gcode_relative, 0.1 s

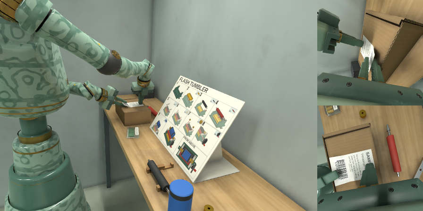R 502 91 90, 1 35 -94, 100 0 1, 0. L 407 93 90, 86 25 -45, -47 0 -88, 9. Base. Camera 167 -911 442, 38 86 -33, 92 -39 5

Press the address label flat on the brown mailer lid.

T2 G91 G1 X0.7 Y0.5 Z1.7 A0.0 B0.0 C0.0 S13.7
